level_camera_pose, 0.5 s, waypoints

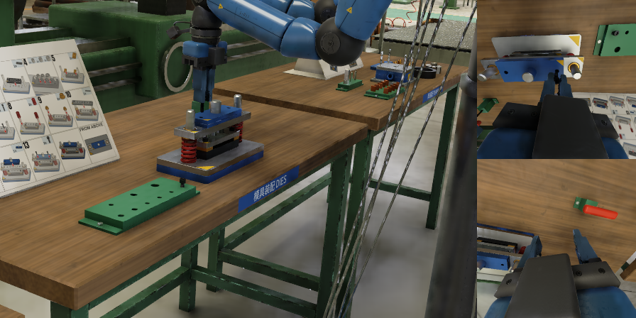R -69 341 1879, -5 100 2, 11 -1 99, 65. L -56 354 1560, 0 100 0, -67 0 -74, 12. Base. Camera 529, 2 30 95, 100 -7 0
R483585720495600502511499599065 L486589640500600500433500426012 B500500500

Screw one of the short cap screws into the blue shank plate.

L486589640500600500433500426000
